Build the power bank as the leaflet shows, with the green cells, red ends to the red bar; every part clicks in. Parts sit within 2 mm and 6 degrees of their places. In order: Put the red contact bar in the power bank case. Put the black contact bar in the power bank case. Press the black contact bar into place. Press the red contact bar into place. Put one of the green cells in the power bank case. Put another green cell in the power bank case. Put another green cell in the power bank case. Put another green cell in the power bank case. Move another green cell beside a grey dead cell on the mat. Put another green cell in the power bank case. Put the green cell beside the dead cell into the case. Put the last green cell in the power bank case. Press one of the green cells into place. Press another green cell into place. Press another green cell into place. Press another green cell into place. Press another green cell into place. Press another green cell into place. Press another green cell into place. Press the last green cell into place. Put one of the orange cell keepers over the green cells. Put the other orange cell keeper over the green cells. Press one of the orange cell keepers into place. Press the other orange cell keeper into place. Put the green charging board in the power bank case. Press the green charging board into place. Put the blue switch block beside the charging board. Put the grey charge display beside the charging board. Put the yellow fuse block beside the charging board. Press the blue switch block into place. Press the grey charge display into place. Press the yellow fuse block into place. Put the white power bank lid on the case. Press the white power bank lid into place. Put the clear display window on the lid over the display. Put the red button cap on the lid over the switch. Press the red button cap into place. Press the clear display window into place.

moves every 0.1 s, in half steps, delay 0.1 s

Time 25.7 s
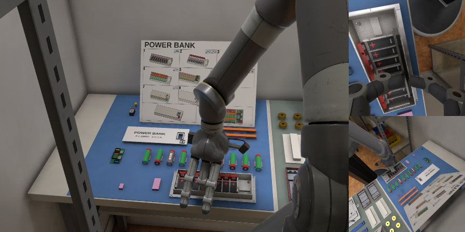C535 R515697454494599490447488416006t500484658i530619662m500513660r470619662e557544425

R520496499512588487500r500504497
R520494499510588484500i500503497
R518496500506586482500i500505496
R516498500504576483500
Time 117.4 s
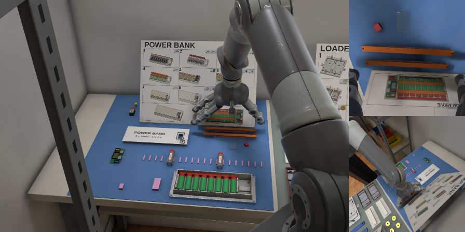C535 R538701532503598520401500515153t500396669i530623658m500605671r470625657e540569443

R498526491
R500522494
R500516497
R499508498
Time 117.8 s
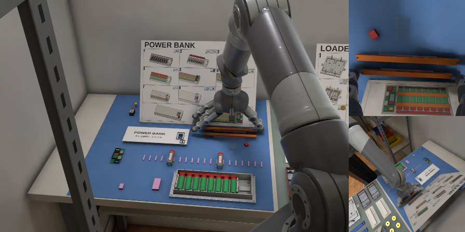C535 R538706531503598520401500515153t500396669i530623658m500605671r470625657e540571444

R500502500
R500500500
hold
Rt500506504m500493504
Rm500492504
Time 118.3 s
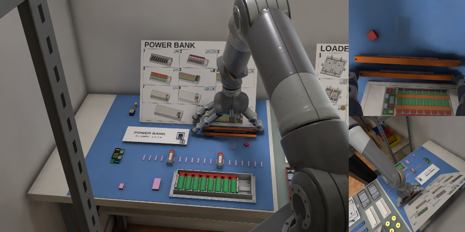C535 R538706531503598521401500515153t500396670i530623658m500605671r470625657e540571444

Rm500492504
Rt500507504m500491504
Rt500509504
Rt500509505
hold
Rt500507503
Rt500508504
hold
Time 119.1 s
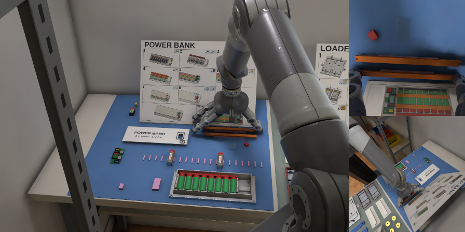C535 R538706531503598520401500515153t500400672i530623658m500602673r470625657e539571444

hold
R500496500
R500492500
R500486500
R499478496
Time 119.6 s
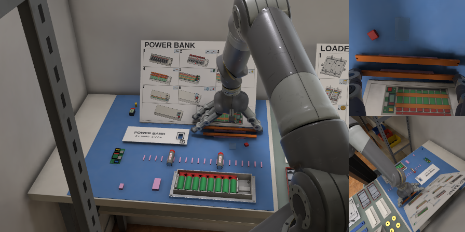C535 R538705531503598520401500515153t500400673i530623658m500602672r470625657e540570444

R493470480
R482464457
R472474427
R463488403
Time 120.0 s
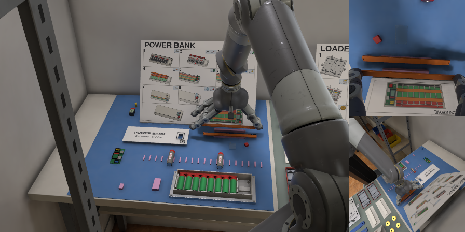C535 R535698524502598521401499515153t500401673i530623658m500602672r470625657e538560437

R461498394
R461500394
R459500393498500501500
R458500394
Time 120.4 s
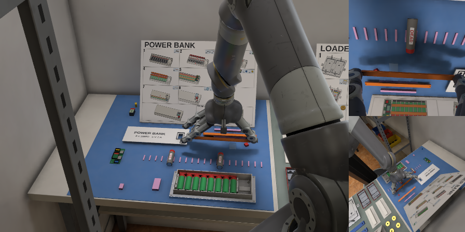C535 R526697498502598521401499515153t500401673i530623658m500602672r470625657e532549426

R459500393498500501500
R460500397
R467502408
R470504421
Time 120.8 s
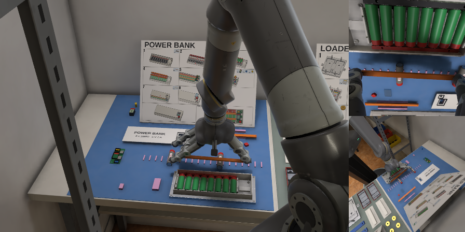C535 R518697477501598521401498515153t500401673i530623658m500602672r470625657e525542415

R479506444498500501500
R489508468
R494506487
hold
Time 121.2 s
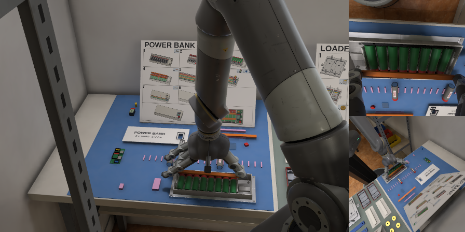C535 R514699467501598521401497515153t500401673i530623658m500602672r470625657e522541412

R500500500
hold
R501502502
R501506502
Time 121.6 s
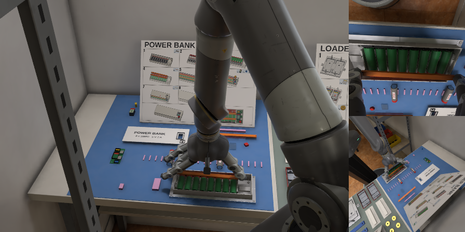C535 R514699467501598521401498515153t500401673i530623658m500602672r470625657e522541412

R500508500502498499500
R500508500
hold
R503502500
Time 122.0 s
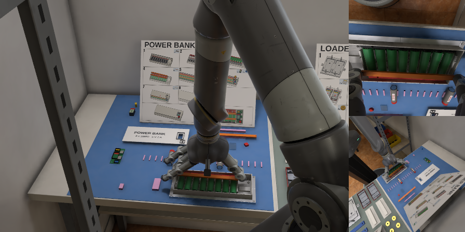C535 R514701467501598521401498514153t500401673i530623658m500602672r470625657e521543413

R503502500500500503500
hold
R500500503
R497500500
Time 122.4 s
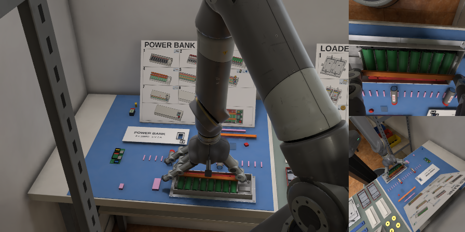C535 R514701467500598521401497514153t500401673i530623658m500602672r470625657e522543414

R497500500
hold
R500498500
R502500499
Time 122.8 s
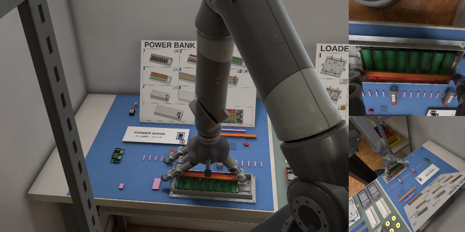C535 R514701467500598521401497514153t500401673i530623658m500602672r470625657e522542414

R503500500
hold
R498500501
hold
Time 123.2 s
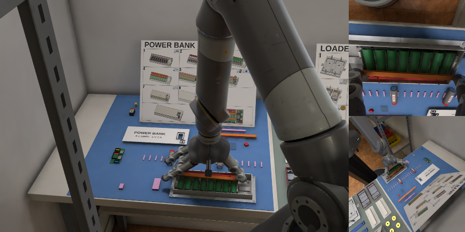C535 R514701467500598521401497514153t500401673i530623658m500602672r470625657e522542414

hold
R500500500
hold
Rt500494496m500503498
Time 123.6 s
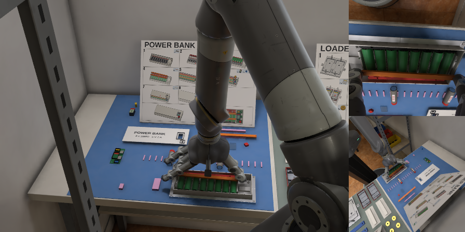C535 R514701467500598521401497514153t500401673i530623658m500602672r470625657e522543414

Rt500490493m500505497
Rt500489493m500507496
Rt500493495m500504498
Rt500499500m500500501
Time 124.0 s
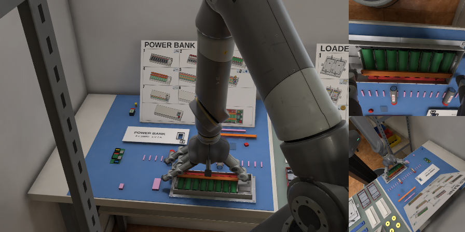C535 R514701467500598521401497514153t500391667i530623658m500608669r470625657e522543414

Rt500503502m500498502
Rt500504503
Rt500503502m500498501
Rt500502501m500499500
hold
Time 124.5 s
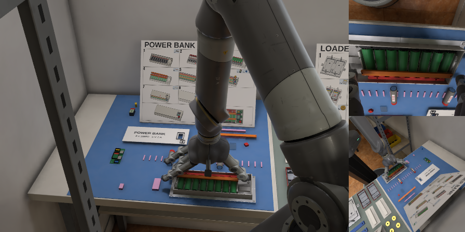C535 R514701467500598521401497514153t500395669i530623658m500605671r470625657e522543414

hold
R500492500
R500484500
R502480499
R502482499
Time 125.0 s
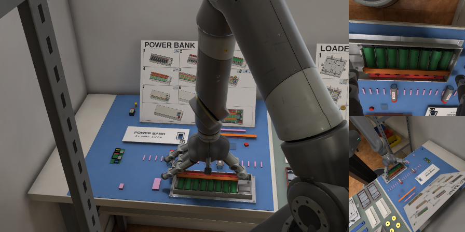C535 R514697467500598521401497514153t500395669i530623658m500606670r470625657e523541412

R500488500
hold
hold
hold
R501500504500496500500t500521507m500476508
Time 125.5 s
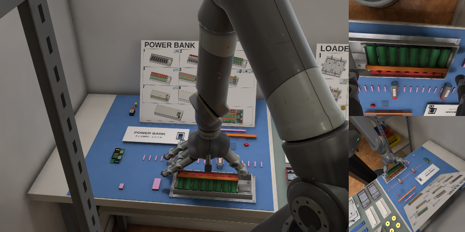C535 R514696467500598521401497514153t500395669i530623658m500606670r470625657e523540411

R502500509500494500500t500524507m500473508
R505500512498492501500t500522505
R505500512498492501500t500514501m500485501
R503500513500490500500t500509500m500488500
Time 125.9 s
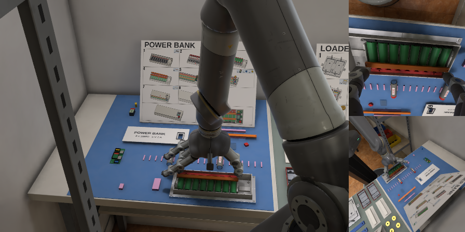C535 R515697469499598521400497509139t500418676i530623658m500580678r470625657e527540413

R502500514498488501500t500508500m500489500
R506500516497488500500t500507500m500488500
R508500519497484500500t500506500m500488500
R508500525497482500500t500507500m500488500e524506519
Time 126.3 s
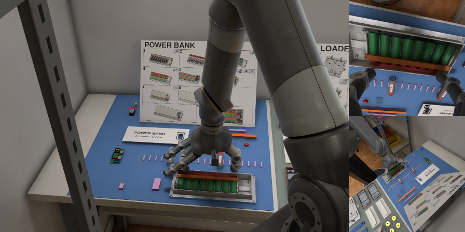C535 R516697472497598519400497500116t500427676i530623658m500566678r470625657e531541416

R508500528497480500500t500508500m500488500e525508521
R507500530497478500500t500508500m500488500e531508521
R510500531497476500500t500509500m500488498e533510524
R509500529497476500500t500509500m500488492
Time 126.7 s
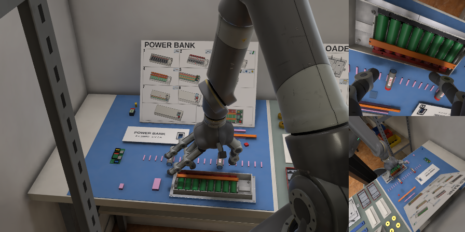C535 R517697478495599516401497483093t500435676i530623658m500551678r470625657e538543421

R509500529497478500500t500510500m500488487
R509500529497478500500t500510500m500488485
R510500531497476500500t500510500m500489489
R509500532497476500500t500509497m500490494
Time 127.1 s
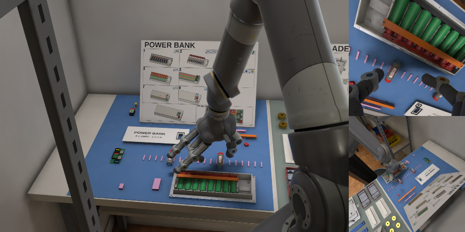C535 R519697485492599513406497466067t500445676i530623658m500535664r470625657e544546426

R509502532499476498500t500511490m500491498
R510500531499478498500t500512486m500487500
R509500529496478498500t500512484m500489500
R509500529496476498500t500511489m500495500
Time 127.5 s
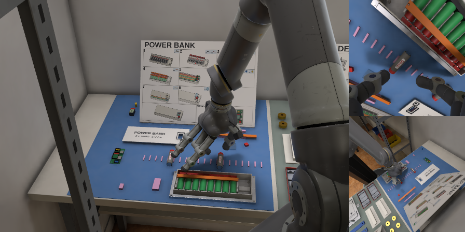C535 R521697491492599509414497449040t500459666i530623658m500522660r470625657e549550431

R509502532499476498500t500508494m500497499
R507502530499478498500t500507499
R507500530497478497500t500506501m500498500
R509500529497476497500t500505501m500499500
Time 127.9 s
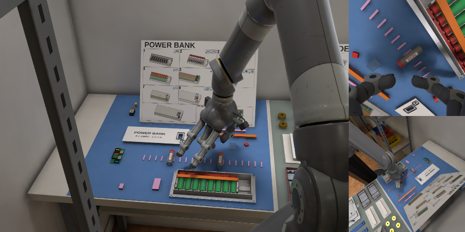C535 R523697498492600505425497434025t500469657i530623658m500518660r470625657e553554435

R507500530499476498500t500507500
R509500529499478498500t500506500
R509500529500478497500t500506500
R507502530500476497500t500505500
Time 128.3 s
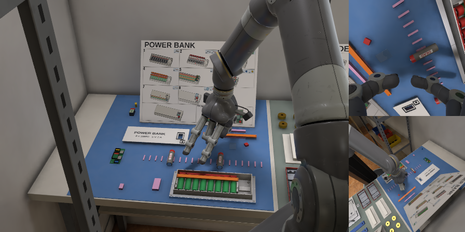C535 R525697505493600502438497422018t500476658i530623658m500517660r470625657e555559438

R507500530497476497500t500500499m500498499r500499501
R509500529497478497500t500501499i500498501m500497499r500495504
R509500529500478497500i500501499m500499500r500500501
R506502526500478497500t500502499i500499500m500498499r500497503
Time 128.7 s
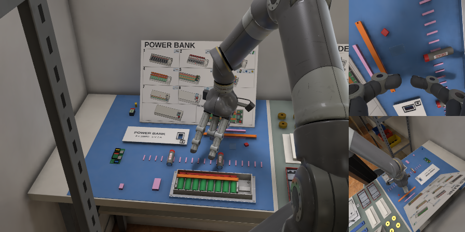C535 R527697512495600500454498411014t500478657i530621660m500515659r470622659e557564442

R506500526500480497500t500502501i500503497m500502501r500503498
R508502525500482497500i500505496
R508500522500482497500t500501501i500503497
R505500519499484498500t500501500i500503497
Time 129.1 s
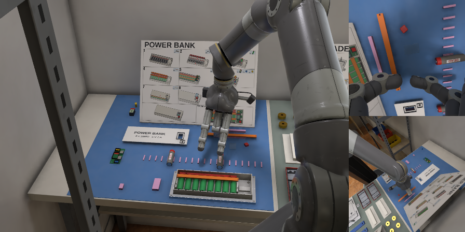C535 R529697517497600499468498405013t500480658i530620661m500516660r470625657e557568444

R503500519500486497500i500505496
R503504516500488497500i500505496
R503504513499488498500
R503502513500490500500i500504496
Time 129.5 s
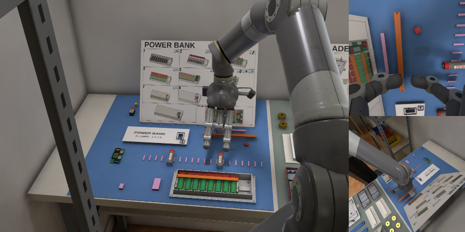C535 R529698521499600498478498402013t500480658i530622660m500517660r470625657e557572446

R503504510502492499500
R502504509502494499500
R500504506
R501504502500498500500
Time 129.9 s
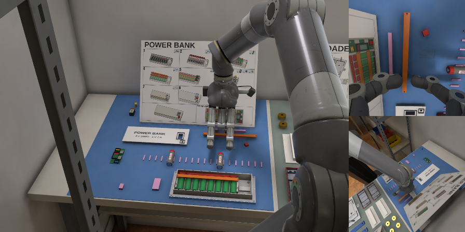C535 R530699523500600498484498401013t500481658i530624657m500517660r470625657e557574447

R501504502
hold
hold
hold
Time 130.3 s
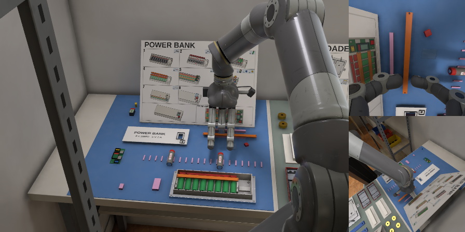C535 R530699524500600498485498401013t500481658i530624657m500517660r470625657e557575448

R504512499
R509526498
R510532499
R508528501
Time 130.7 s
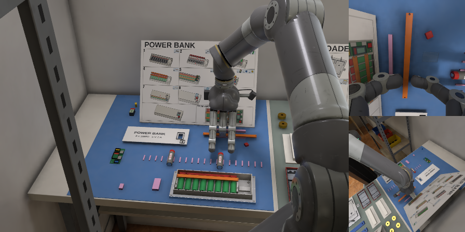C535 R532704523500600498485498401013t500481658i530625657m500517660r470625657e558577449

R506520500
R502516499
hold
hold
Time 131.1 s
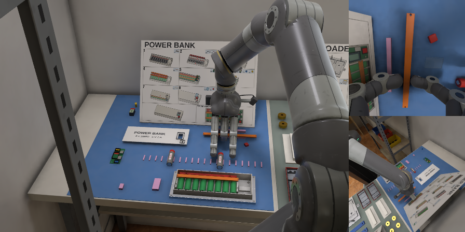C535 R532708523500600498485498401013t500481658i530625657m500517660r470625657e558579450

hold
hold
R500500500t500504500m500496500
Rt500505500m500495500
Rt500505500m500495500
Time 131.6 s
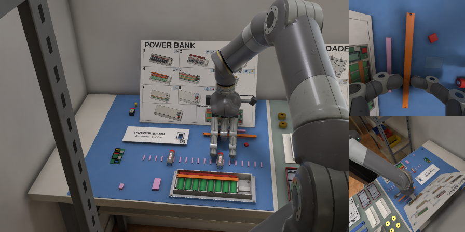C535 R532708523500600498485498401008t500483658i530625657m500514660r470625657e558579450

Rt500504500m500495500
Rt500501500m500498500
Rt500501499i500498502m500497498r500498501
Ri500494505r500496504
Rt500502498i500493506m500496498r500495505
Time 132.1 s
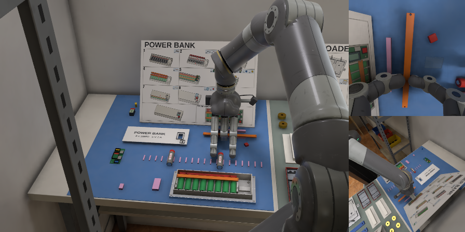C535 R532708523500600498485498401005t500485659i530624658m500512660r470623658e558579450

Ri500492506r500492506
Ri500493506r500495504
Ri500493505
R500498500
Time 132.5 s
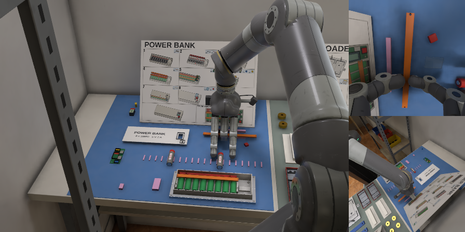C535 R532708523500600498485498401005t500484658i530615665m500512660r470613666e558579450

R500488500i500498501
R500476497i500499501
R493460482
R485452463
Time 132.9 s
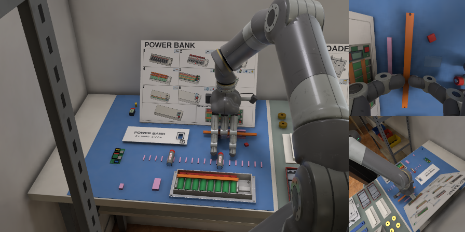C535 R532704523500600499485498401005t500484658i530612667m500512660r470613667e558575448

R473464431
R463484403
R458494391
R458498391
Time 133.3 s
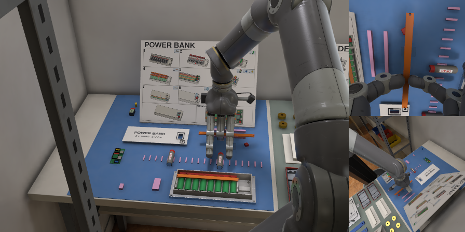C535 R525698506499600499485499401005t500484658i530611668m500512660r470613667e556560439

R458500391
R458500391
R458500391
R461500394
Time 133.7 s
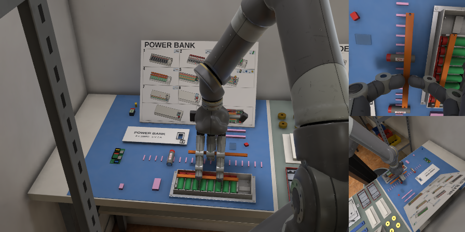C535 R516698481500600499485499401005t500484658i530611668m500512660r470613667e550549431

R463502403e463470466
R469506419
R478512446
R490518472
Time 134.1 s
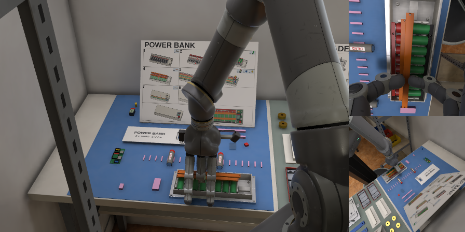C535 R509699462500600499485499401005t500484658i530611668m500512660r470613667e542545425

R497512490
hold
hold
hold
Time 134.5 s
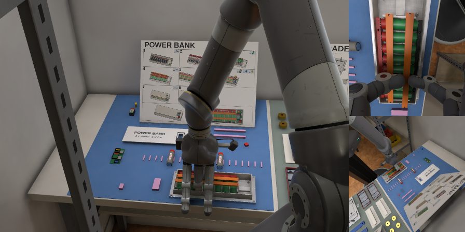C535 R508701459500600499485499401005t500484658i530611668m500512660r470613667e541545425

R500508500504500499500
R500512500509500498500
R500510500
R501506502
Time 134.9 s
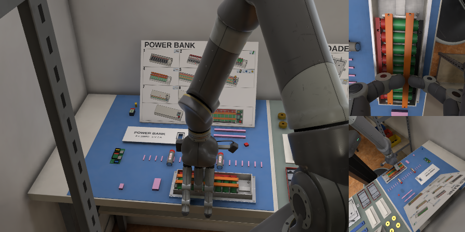C535 R508702459500600502485502401005t500484658i530611668m500512660r470613667e538545424

hold
hold
hold
R498502501
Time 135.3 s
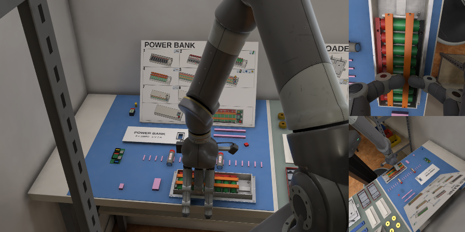C535 R508703459500600502485502401005t500484658i530611668m500512660r470613667e538546425

hold
R499500498
hold
R500500497
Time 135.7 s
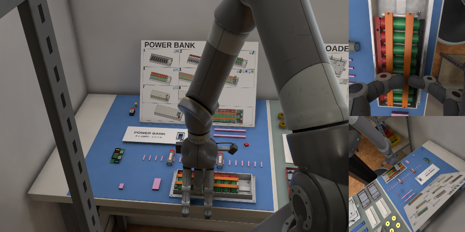C535 R508703459501600502485502401005t500484658i530611668m500512660r470613667e538546425

R502500499
R503500500
R501502502
R500504500
hold
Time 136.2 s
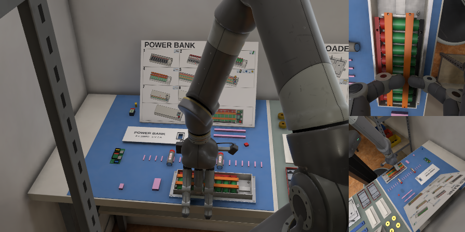C535 R508703459500600502485502401005t500484658i530611668m500512660r470613667e538546425

hold
hold
Rt500501499m500498499r500502499
R500500500501500502500t500501500m500499500r500501500
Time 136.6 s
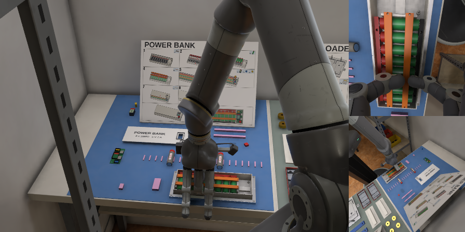C535 R508704459501600502485502401005t500484658i530611668m500512660r470613667e538546425

R500498500t500498500m500502500
R500496500500500500500t500497500m500503500
R500486500i500501499m500504500
R501476502500504497500t500499500i500507495r500506495
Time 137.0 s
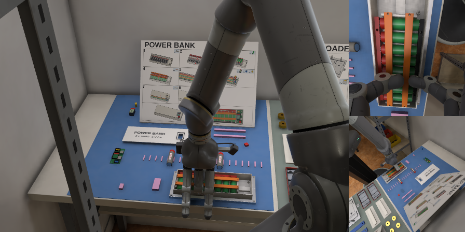C535 R508702459500600503485503401009t500482658i530611668m500514660r470613667e538545424

R509472498502522499500i500510492
R515474496503544500500i500511492r500510492
R523482496504566499500i500508494
R527490498503582497500i500505496r500509492
